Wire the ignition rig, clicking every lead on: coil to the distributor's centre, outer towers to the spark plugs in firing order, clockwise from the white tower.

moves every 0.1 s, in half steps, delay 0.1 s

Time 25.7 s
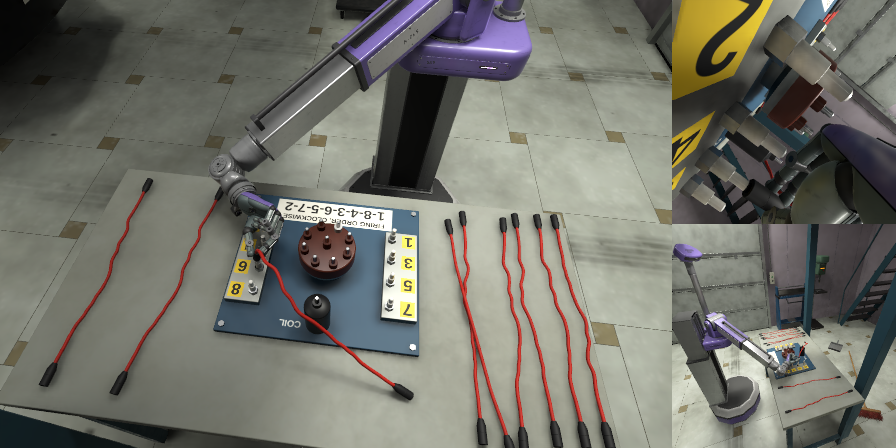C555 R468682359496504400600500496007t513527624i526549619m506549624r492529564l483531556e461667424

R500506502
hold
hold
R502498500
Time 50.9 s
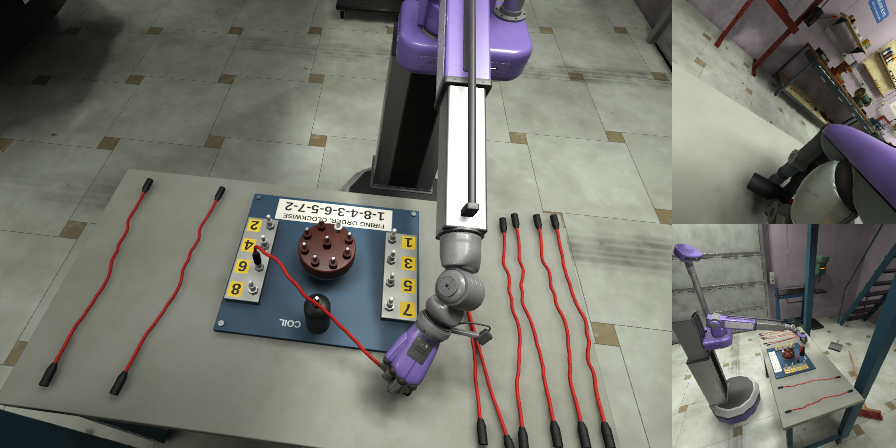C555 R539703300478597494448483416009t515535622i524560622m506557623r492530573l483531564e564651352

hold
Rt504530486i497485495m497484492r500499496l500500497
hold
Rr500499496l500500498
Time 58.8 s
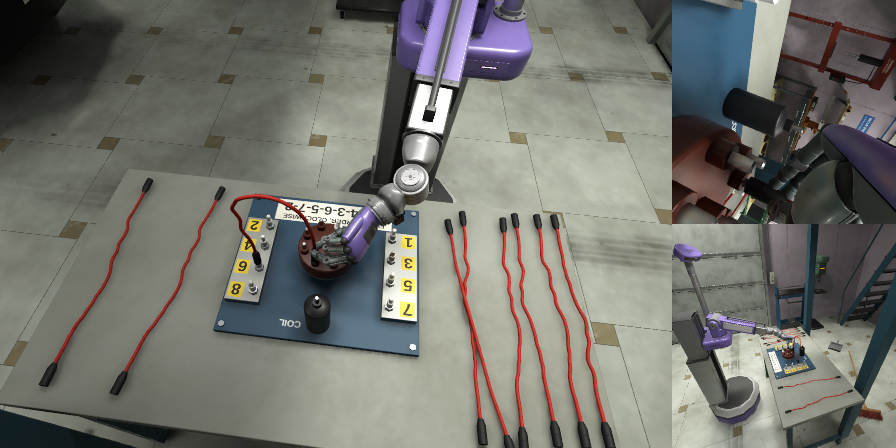C555 R499674356409541506495502400004t513537622i523556621m506556623r492529564l483531557e550642403

R494526507500484498500t514554453i493469483m497467477l501500500
R495524503500496498500
R497526497500514498500
R493524494500524498500m497466476
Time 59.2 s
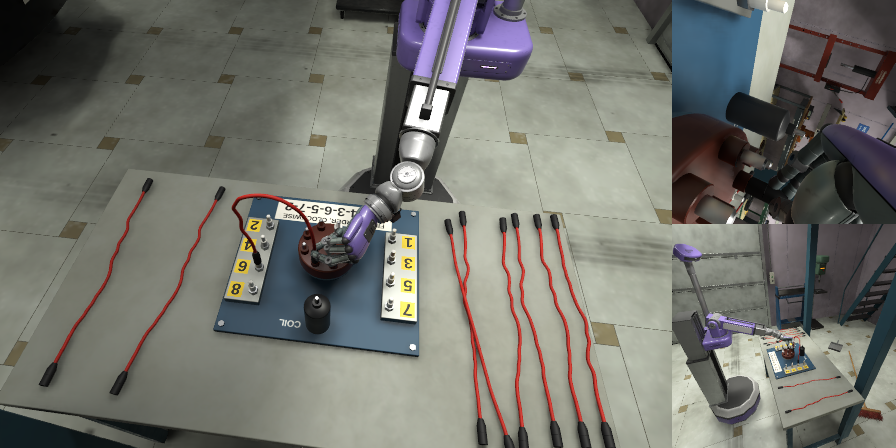C555 R499676356409540502498502400004t512537621i524556621m505557623r492529564l483531556e550644404

R491524494501522496500
R492522498501504496500
R493522504503488497500t516557452m497466476
R492522506503488497500
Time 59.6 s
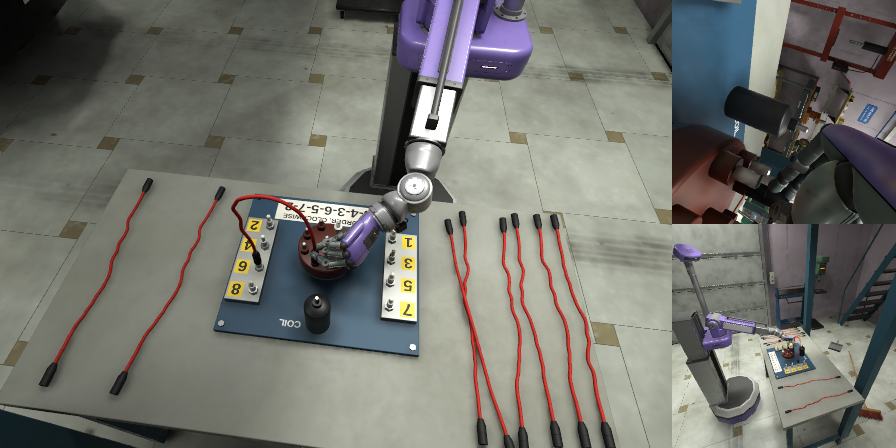C555 R499676355409541509490501400004t510535622i523553621m506555623r492529564l483531556e551644402

hold
R491520504500500498500
hold
hold
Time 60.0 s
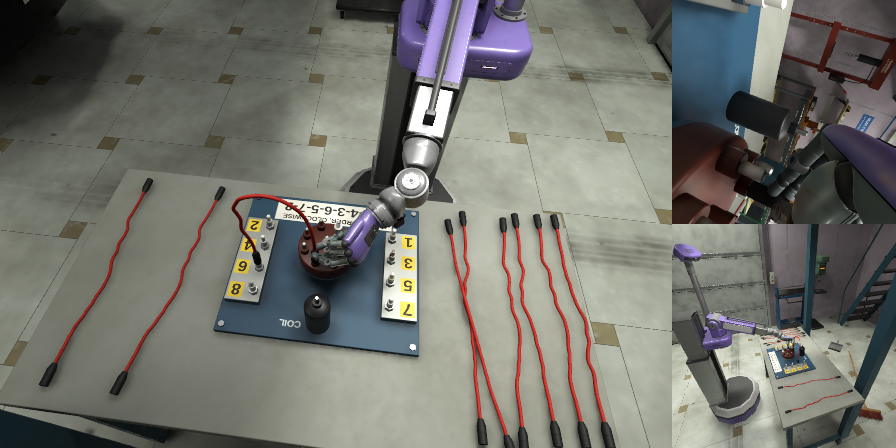C555 R499676356409541506494501400002t509535621i523550619m506556624r492529564l483531556e550644403

R491512504t517556456m497467477l500500501
R491506504t514548469i496485492m499475484r499500502l500500502
R493498502t508519492i499503500m500496494r499499506l500500505
R497490503t505494500i502516503m501511498r499501509l500500511
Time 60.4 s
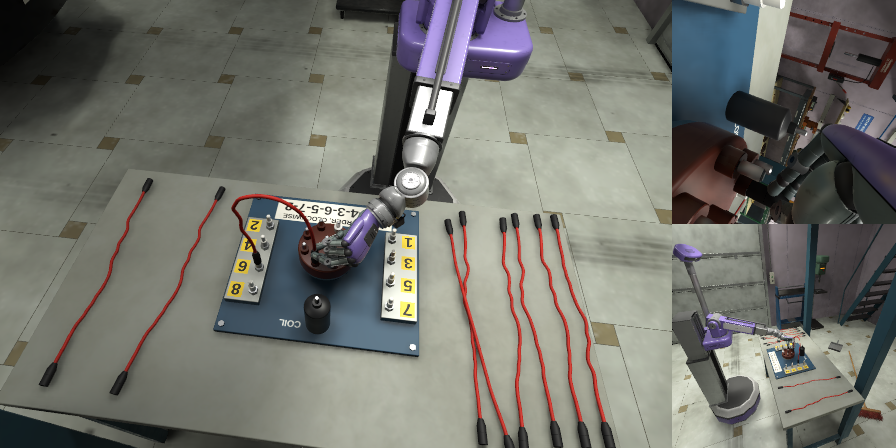C555 R499676356409542506494502400002t510536622i523550620m505556624r492529565l483531557e550643403

R508478500t505490500i502519503m501512499l500501511
R528466497t504487501i501519503m501512500r500501505
R553464495498492501500t501492501i499508501m500506501r500501503l500502505
R571470495494482500500t500498500i499501500m500501500r500501502l500501502
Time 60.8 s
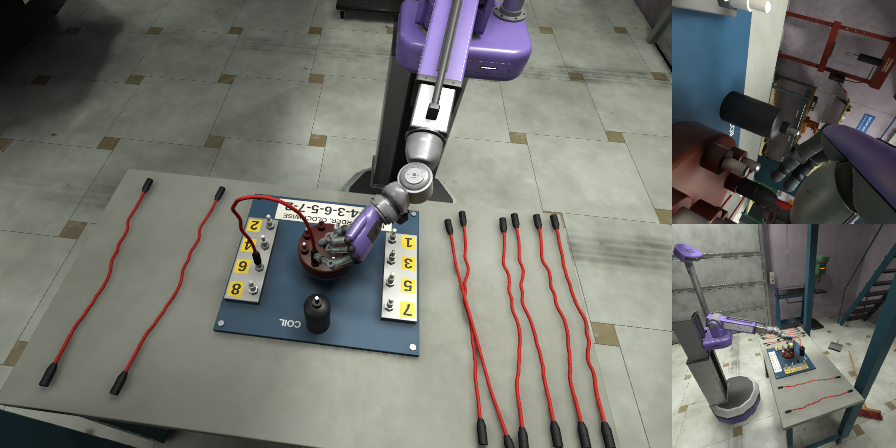C555 R502672356409542506494502400025t515528622i525568623m507568623r491530575l482531567e553640403

R573494496490468498500i499497500r500501502l500501502
R567516494489454495500r500501501l500501502
R563528497491448494500m500499500
R560532498494448490500
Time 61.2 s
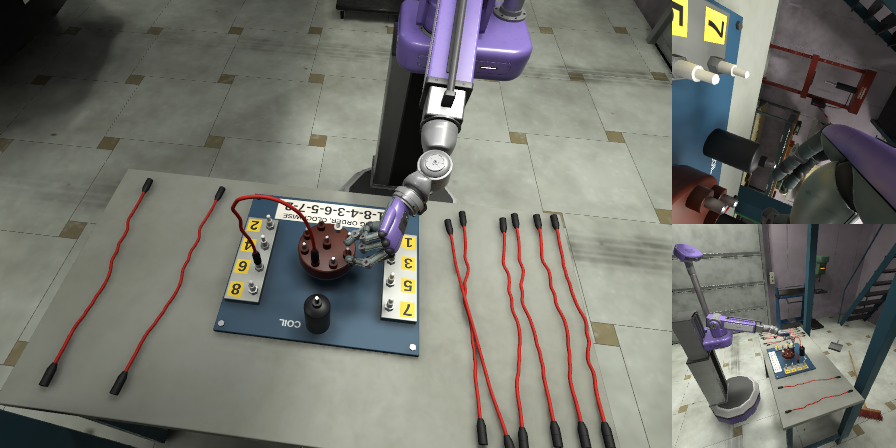C555 R517670353411542484516496401028t515526622i524569623m506569623r492531578l482532570e560639412

R558534500501450486500
R555536503506452485500
R550526504508454485500
R551518502508454485500
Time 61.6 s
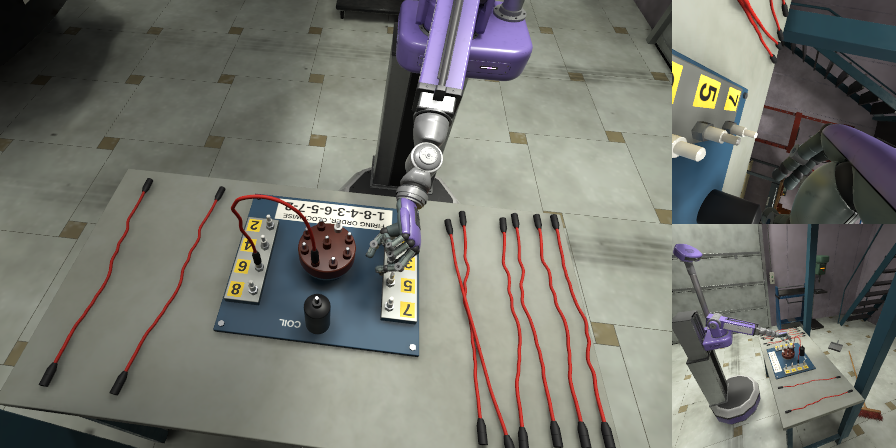C555 R532678352429550451553493415027t515526622i523568623m506569623r491531578l482533570e556642422

R554514507510454484500
R556514514516454483500
R556518524525458483500
R555524534532460485500
